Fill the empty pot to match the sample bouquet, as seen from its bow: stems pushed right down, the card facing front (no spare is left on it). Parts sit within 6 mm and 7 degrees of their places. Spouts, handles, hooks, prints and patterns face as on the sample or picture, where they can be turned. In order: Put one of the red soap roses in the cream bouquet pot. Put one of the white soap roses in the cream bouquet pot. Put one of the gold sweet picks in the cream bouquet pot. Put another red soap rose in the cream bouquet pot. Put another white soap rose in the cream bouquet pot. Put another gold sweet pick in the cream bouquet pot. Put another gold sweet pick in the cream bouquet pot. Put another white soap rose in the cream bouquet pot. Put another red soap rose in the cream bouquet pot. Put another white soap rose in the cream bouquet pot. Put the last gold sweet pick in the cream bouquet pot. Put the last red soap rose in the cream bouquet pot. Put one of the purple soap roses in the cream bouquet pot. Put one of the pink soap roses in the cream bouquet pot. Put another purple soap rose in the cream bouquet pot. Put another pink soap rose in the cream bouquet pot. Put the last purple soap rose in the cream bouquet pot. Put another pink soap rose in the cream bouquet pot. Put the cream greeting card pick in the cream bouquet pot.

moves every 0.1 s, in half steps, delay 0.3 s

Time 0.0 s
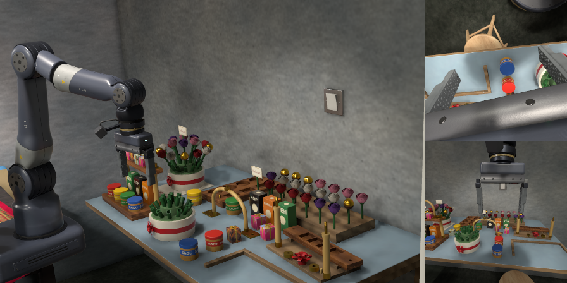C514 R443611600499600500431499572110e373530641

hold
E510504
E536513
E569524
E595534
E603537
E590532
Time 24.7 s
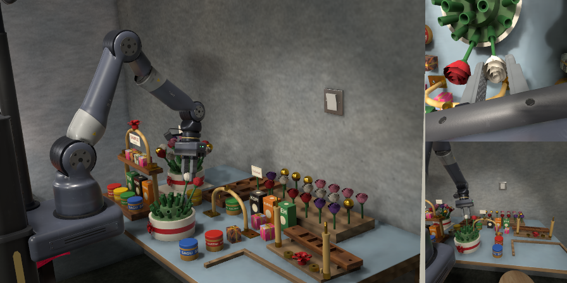C514 R470645692487595472429511570028e430528677

hold
hold
R495508491499500502512
hold
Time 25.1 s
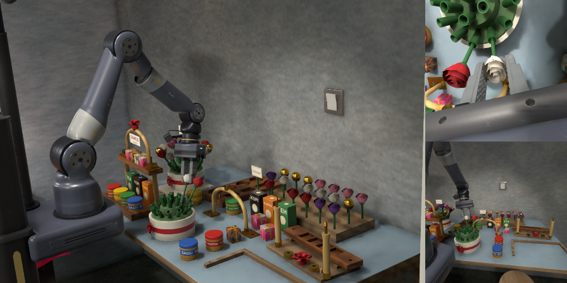C514 R470646692487595472430511570028e431528677

R500502496
R500496500
R499494502
R499492502
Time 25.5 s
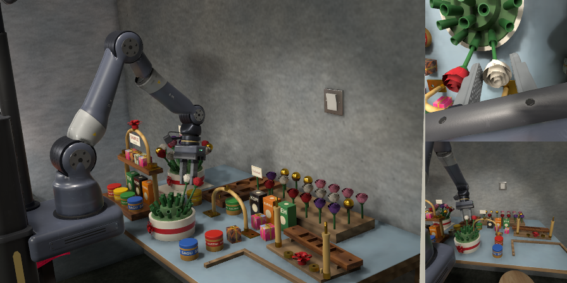C514 R470647691486595472429511570040e431528677

R503482503
R508468507501500498500
R521450517503500497500
R541440523504502495505
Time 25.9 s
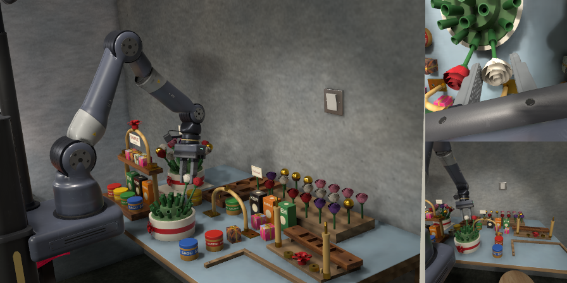C514 R470645692486595471429511570040e431528677

R570462519508504490500
R597490515513506488500
R610508511516506487500
R611512512517506483500
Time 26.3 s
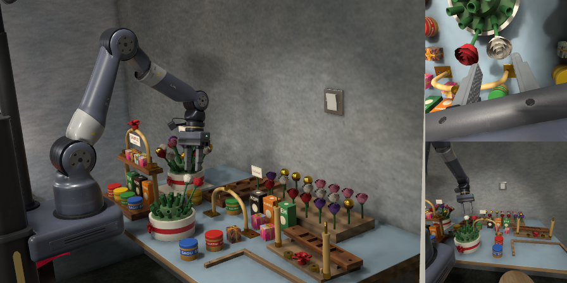C514 R477635696489596474431511571045e428526675

R610514511518508481500
R611514512519508480500
R611512512519508480500
R610512511519508480500
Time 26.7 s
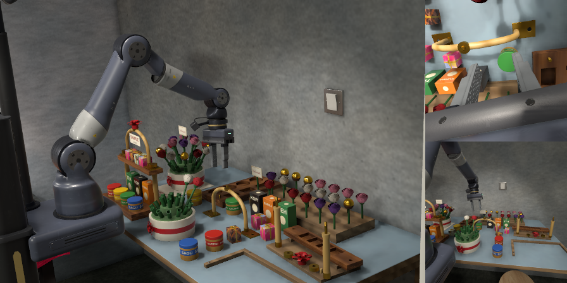C514 R501636699499599486435510576045e437531675

R611512512521510478500
R611512512521510478500
R610512511519508480500
R611512514519506480500
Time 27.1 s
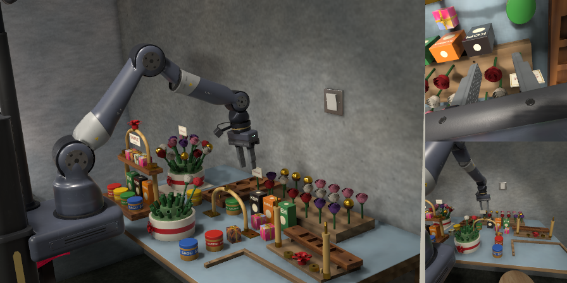C514 R528640702514599502443507582045e451541674

R611514514519508480500
R606516514517508483500
R594526513514506486500
R577534513511504487500
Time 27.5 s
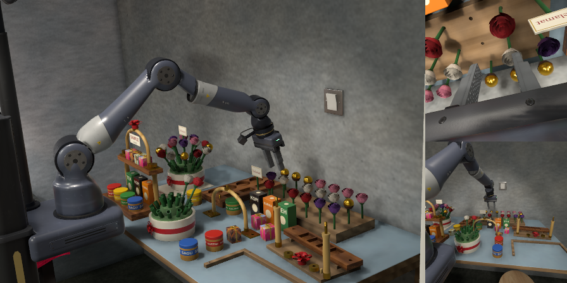C514 R553642705529595514448503586045e462554673

R551532512508502490500
R525524508505502493500
R509512504
hold
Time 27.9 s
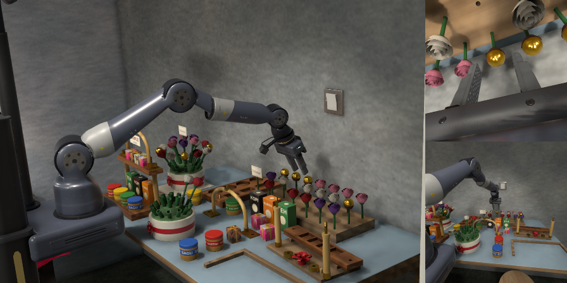C514 R570649707537591521451500587045e471570673

hold
R498500499
R500502500
R505516504501500498500
R512530507
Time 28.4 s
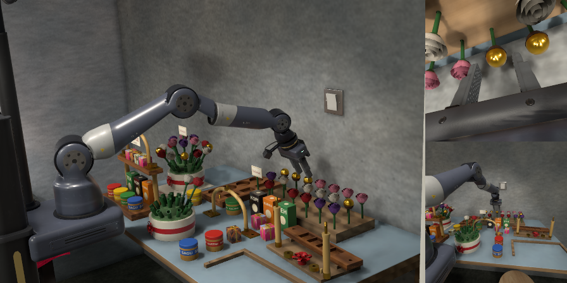C514 R571651708538590521452500588045e471572673

R514536508503500499500
R512532507
R509522504
R506512502
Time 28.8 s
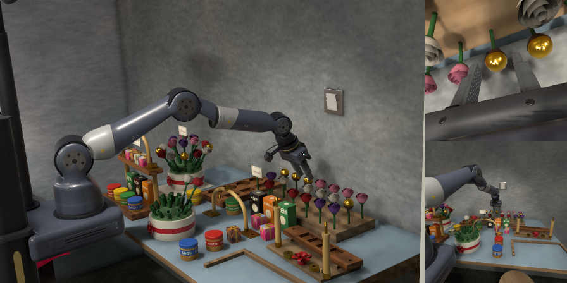C514 R573654709539590521452500588045e473577674

R502504501
hold
hold
R498498499500500500483
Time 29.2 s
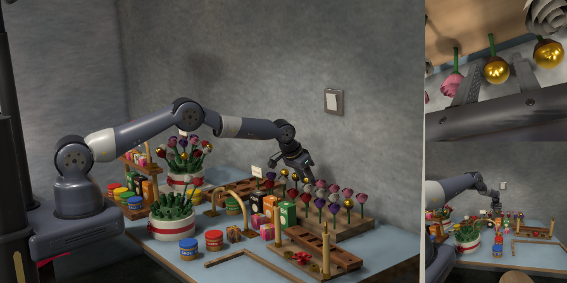C514 R575660710539589522452499588045e475584674

hold
hold
hold
hold
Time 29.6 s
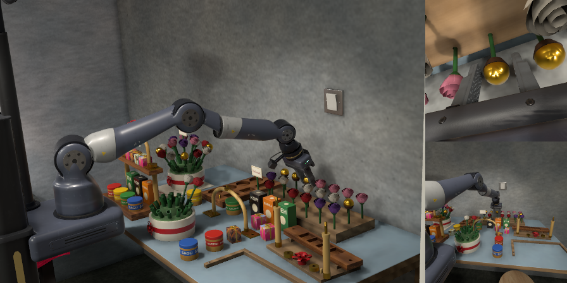C514 R576660710539589522452499588034e475584675

hold
R498498499500500500495
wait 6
R496498499
hold
hold
R498498499
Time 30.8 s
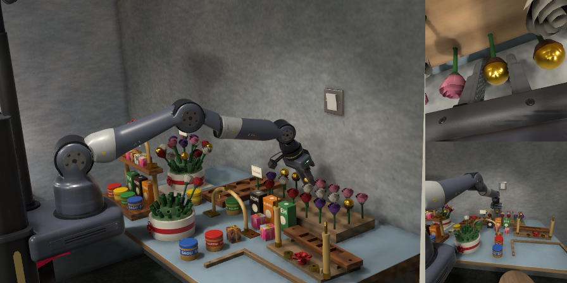C514 R576660710539589522452499588031e475584675

hold
R498496499
R498484499
R498466499
R496438500498498499500
R490414498497496501500
R470410495495494502500
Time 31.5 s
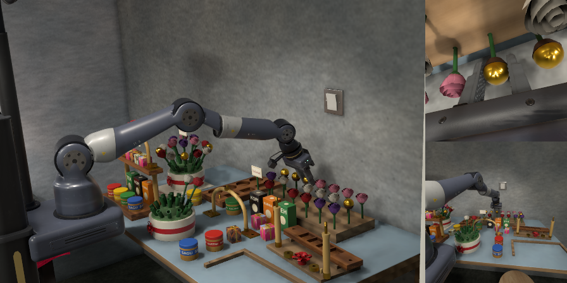C514 R575658710539589522452499588031e474582674

R447416492492490503500
R425430489491486505500
R410446488490486504500
R404460488489486506500
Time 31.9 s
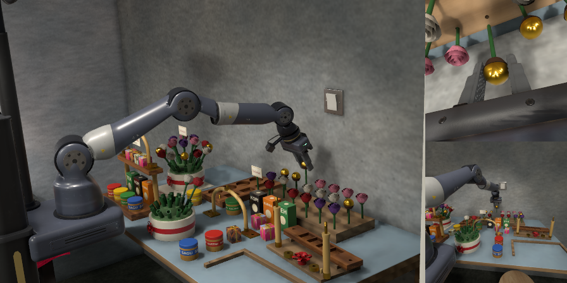C514 R573643710538590521450501586031e471572674

R397468487489484506500
R396474485487482506500
R396478485486482507500
R398478485486482507500
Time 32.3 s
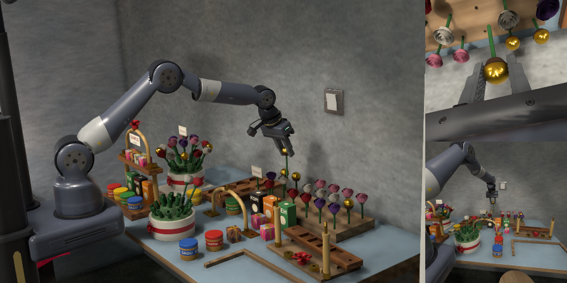C514 R552630707532593518440506579031e455545671

R396476485486482507500
R396476485486480507500
R396476485486480507500
R396476485486480507500
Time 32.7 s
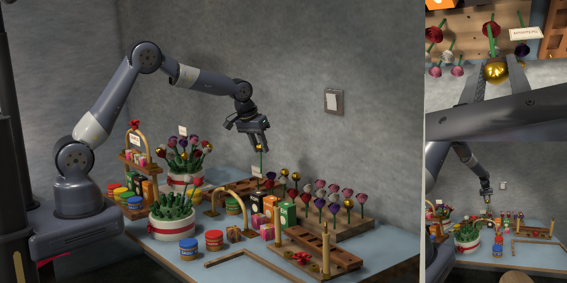C514 R529625704526596513429510570031e441532669

R397478487486480507500
R396478485486482507500
R398480485486482507500
R398486485486482507500
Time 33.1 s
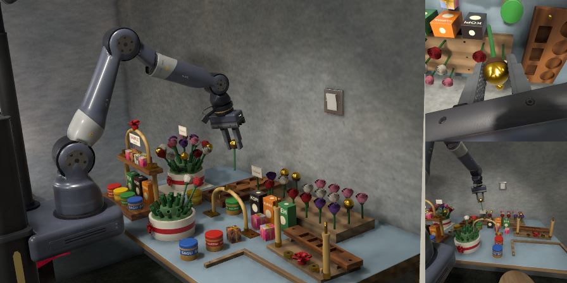C514 R509621702521598507420513559031e429524667

R398494485488482508500
R396504485489484506500
R398514485489484506500
R408534487489484506500
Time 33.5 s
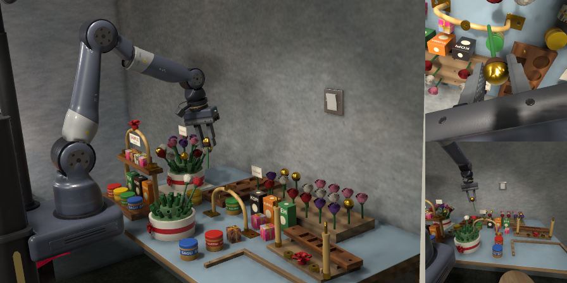C514 R487617699516599499412514545031e414517663

R420554490489486506500
R445568493491490505500
R468570494494492504500
R486552497497494503500
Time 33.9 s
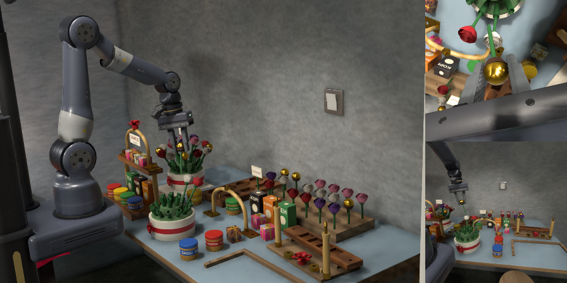C514 R465621696512599493406514533031e403514659

R494532498
R498516499500498500500
hold
hold
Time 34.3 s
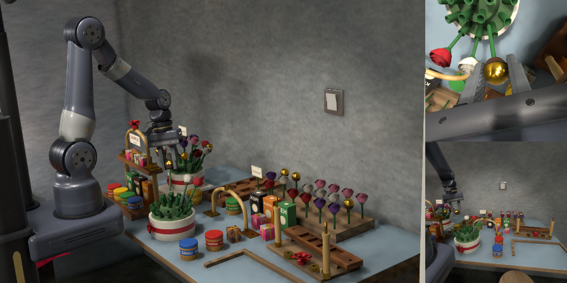C514 R456635695509599488404512525031e407516664

hold
hold
hold
R503500499
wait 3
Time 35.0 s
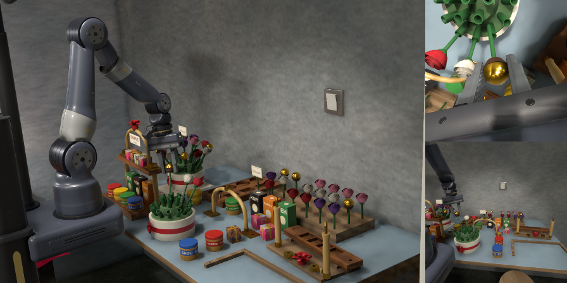C514 R456637695510599488404512525031e408516665

R504504510
R508510523
R510514528
R510514523
